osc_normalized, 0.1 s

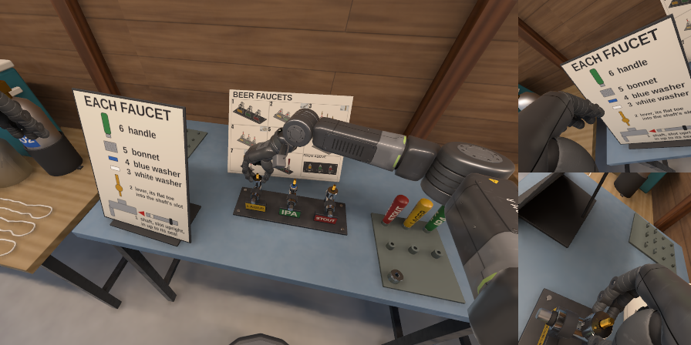R 521 -84 131, 0 -1 -100, 52 85 -1, 20, tips 15 30 124, 25 65 125, 6 65 124, -10 40 60, -21 39 54. L 341 271 423, 0 0 -100, -100 0 0, 96, tips 15 12 123, 21 -106 124, 4 -106 125, -13 -107 122, -28 -104 102. Base. Head -9 45. Camera 71 -12 619, 69 -11 -71, -16 -99 0

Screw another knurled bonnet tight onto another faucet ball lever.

[0.000, 0.000, 0.000, 0.001, 0.003, -0.249, 0.89, -0.002, -0.020, 0.010, -0.001, 0.009, 0.003, 0.002, 0.009, 0.004, 0.000, 0.003, -0.009, -0.001, 0.003, -0.008, 0.000, 0.000, 0.000, 0.000, 0.000, 0.000, -1.00, 0.000, 0.000, 0.000, 0.000, 0.000, 0.000, 0.000, 0.000, 0.000, 0.000, 0.000, 0.000, 0.000, 0.000, 0.000, 0.000, 0.000, 0.000, 0.000, 0.000]
